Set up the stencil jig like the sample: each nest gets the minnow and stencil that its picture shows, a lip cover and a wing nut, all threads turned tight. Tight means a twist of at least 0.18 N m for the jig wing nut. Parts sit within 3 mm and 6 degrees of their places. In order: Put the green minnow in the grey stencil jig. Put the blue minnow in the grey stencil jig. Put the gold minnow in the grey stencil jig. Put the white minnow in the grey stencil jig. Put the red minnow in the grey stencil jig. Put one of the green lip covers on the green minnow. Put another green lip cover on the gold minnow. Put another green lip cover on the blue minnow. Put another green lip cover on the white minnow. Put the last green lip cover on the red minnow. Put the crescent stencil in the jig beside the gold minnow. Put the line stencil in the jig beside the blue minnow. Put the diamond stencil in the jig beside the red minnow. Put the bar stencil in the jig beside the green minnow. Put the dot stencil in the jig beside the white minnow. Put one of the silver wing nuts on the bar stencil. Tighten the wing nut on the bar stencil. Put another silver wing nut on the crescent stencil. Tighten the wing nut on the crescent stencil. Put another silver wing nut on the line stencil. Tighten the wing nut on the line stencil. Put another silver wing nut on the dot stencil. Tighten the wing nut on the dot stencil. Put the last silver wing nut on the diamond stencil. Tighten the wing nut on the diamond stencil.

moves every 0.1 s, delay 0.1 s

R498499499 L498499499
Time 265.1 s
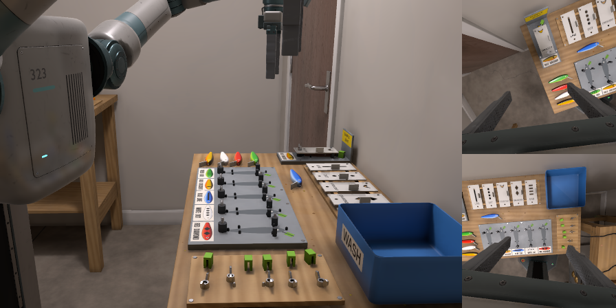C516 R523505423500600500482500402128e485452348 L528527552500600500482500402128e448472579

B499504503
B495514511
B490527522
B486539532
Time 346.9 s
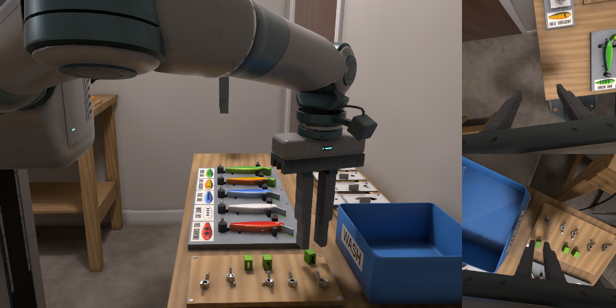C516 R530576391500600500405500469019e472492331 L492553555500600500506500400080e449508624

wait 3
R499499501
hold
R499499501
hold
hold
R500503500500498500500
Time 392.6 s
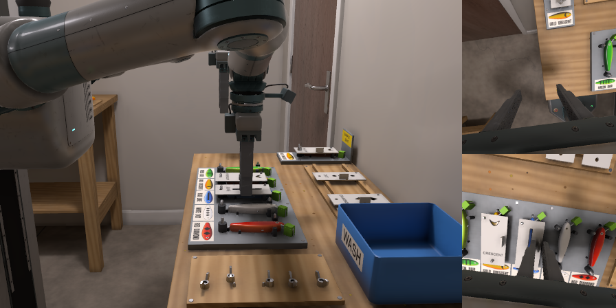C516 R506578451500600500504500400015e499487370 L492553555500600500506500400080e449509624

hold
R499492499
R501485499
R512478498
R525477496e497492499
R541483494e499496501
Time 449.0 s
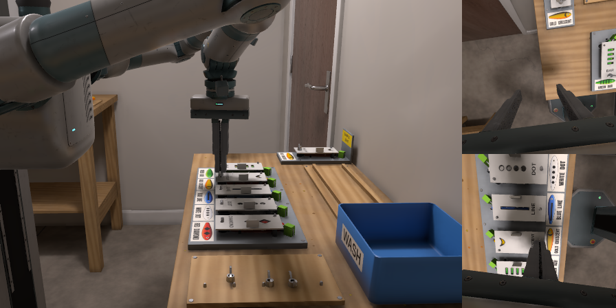C516 R492575477500600500401500517005e503479398 L492553555500600500506500400080e449509624

hold
hold
R499498500500503500500
hold
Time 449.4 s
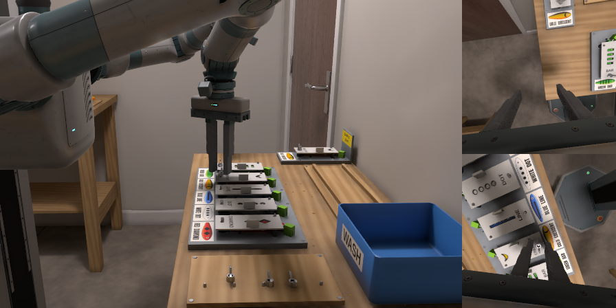C516 R491576476500600500412500547027e502476399 L492553555500600500506500400080e449509624

R499497498
R493498492500497500500
R486498486501495500500
R482499488501493500500
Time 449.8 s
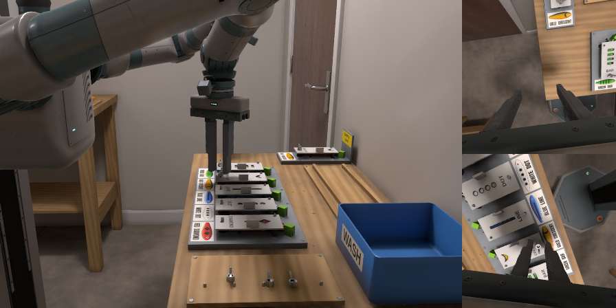C516 R491575475500600500411500546027e502475398 L492553555500600500506500400080e449509624

R480499495500492500500
R481499502500491500500
R481499506500491500500
R487499513500491500500
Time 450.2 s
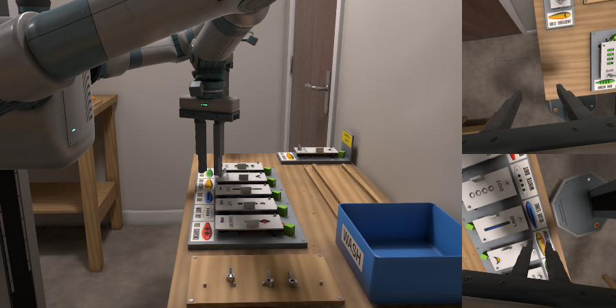C516 R485575474500600500408500538028e502475397 L492553555500600500506500400080e449509624

R496500519500491500500
R504500523500492500500
R508500524500492501500
R511500517500491500500
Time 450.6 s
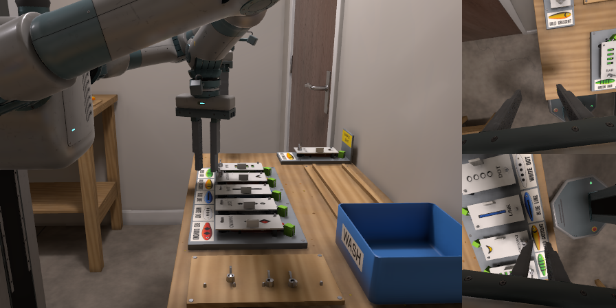C516 R484575480500600500404500529027e503476403 L492553555500600500506500400080e449509624

R514500506500491500500
R516499498501491500500
R517499493501492500500
R512499486501492500500e499501484
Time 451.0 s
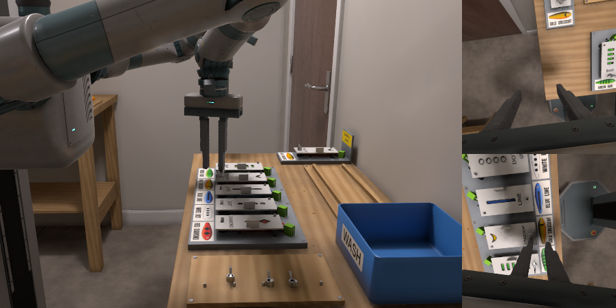C516 R488575482499600500402500519027e504478405 L492553555500600500506500400080e449509624

R505500478500492499500e498500478
R499499471500491499500e497500472
R496499469500491499500e496500472
R491499475500491500500
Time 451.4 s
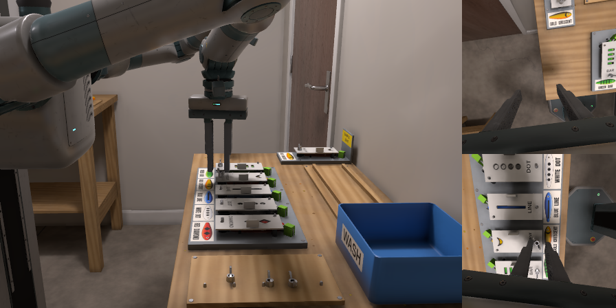C516 R490575476500600500400500510027e503478398 L492553555500600500506500400080e449509624

R485500486500492500500
R481500494499492500500
R480500499499492500500
R483499507499491501500
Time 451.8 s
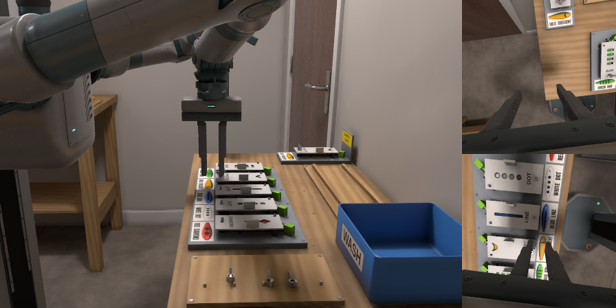C516 R487575471501600500400501500028e502478393 L492553555500600500506500400080e449509624

R489499516500491501500
R494499523500491500500
R497500526501492500500
R503500521501491500500
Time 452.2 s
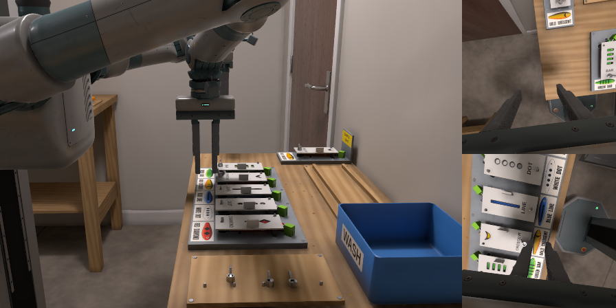C516 R483575476500600500400500490027e503478399 L492553555500600500506500400080e449509624

R510500512500492500500
R516499504500491500500
R518499500500492500500
R516499491501491500500
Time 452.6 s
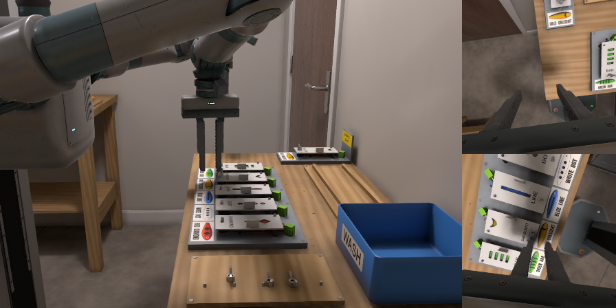C516 R486575481500600499402500480027e504480403 L492553555500600500506500400080e449509624

R513500482501492499500e498501478
R509500474500492499500
R507499470500492499500
R500499474500491500500
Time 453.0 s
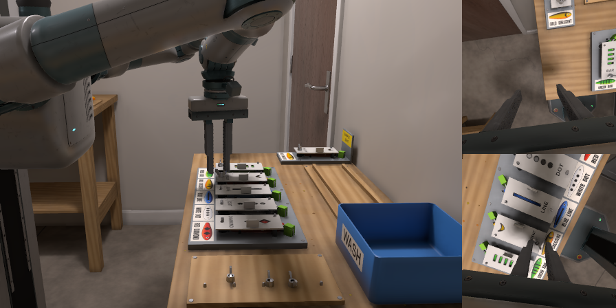C516 R491575476500600500404500471027e504481397 L492553555500600500506500400080e449509624

R491499481500491500500
R485500488500491500500
R482500492499492500500
R481500501499492500500
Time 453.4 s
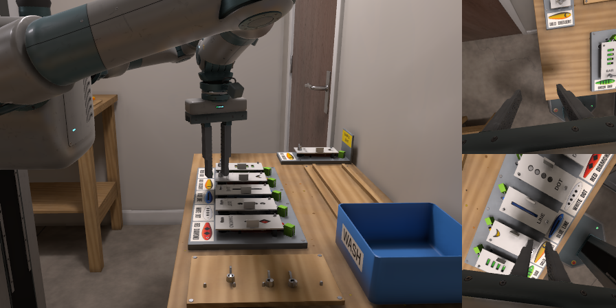C516 R489576470500600500408501461028e503481390 L492553555500600500506500400080e449509624

R483499511500492500500
R485499519500491500500
R487499523500491501500
R495499521500491501500
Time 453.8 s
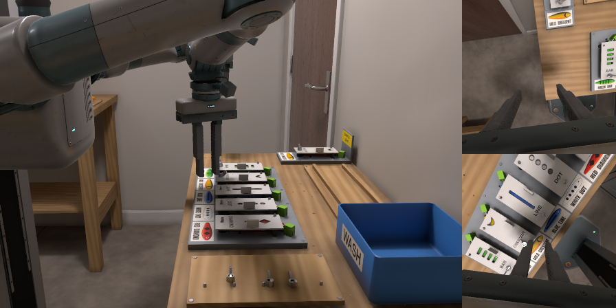C516 R484576473501600500412500453027e504481394 L492553555500600500506500400080e449509624

R505500515500491500500
R512500510501492500500
R516500507501492500500
R518500499501491500500e500503494
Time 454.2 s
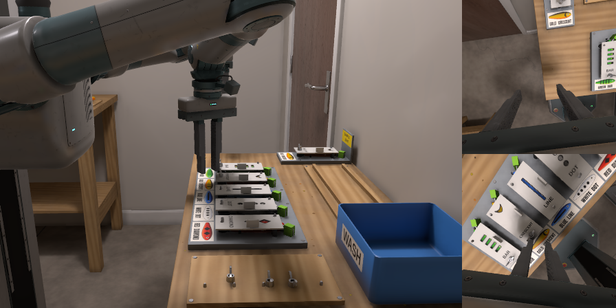C516 R485576478500600499417500445027e505482400 L492553555500600500506500400080e449509624

R519499488501491499500e499504482
R518499479500491499500e498503475
R517499475500492499500e497504473
R509500476500492500500
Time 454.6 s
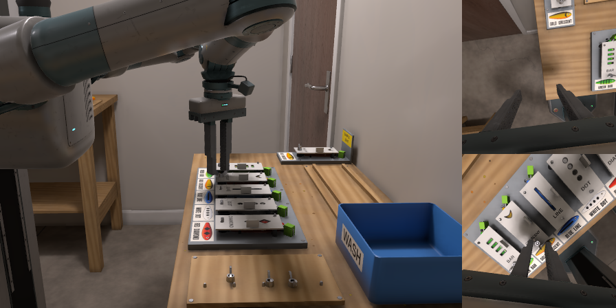C516 R491576475500600500423500436027e505483396 L492553555500600500506500400080e449508624

R499500481500492500500
R490499484500491500500
R486499486500491500500
R482499494500492500500
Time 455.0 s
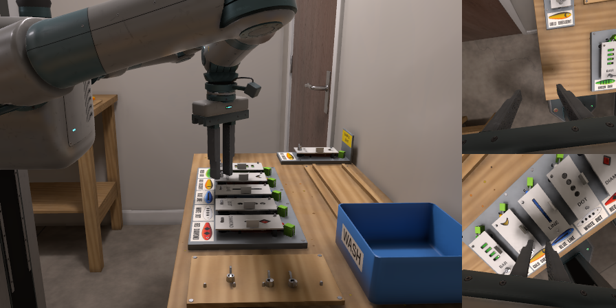C516 R492576469500600500429500429028e504484389 L492553555500600500506500400080e449509624

R479499504500492500500
R478500512500492500500
R479500517499491500500
R487500517500491500500
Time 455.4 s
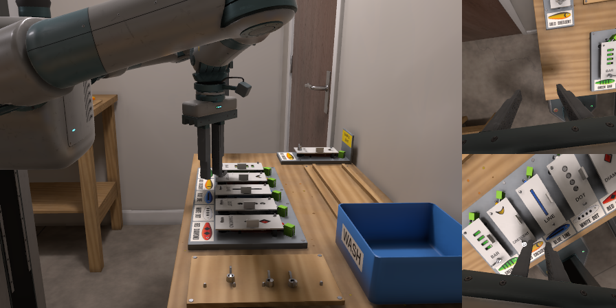C516 R486576470500600500436500423027e504483390 L492553555500600500506500400080e449509624

R498499516500491500500
R507499515500492500500
R511499513500491500500
R516499506501491500500e501503501
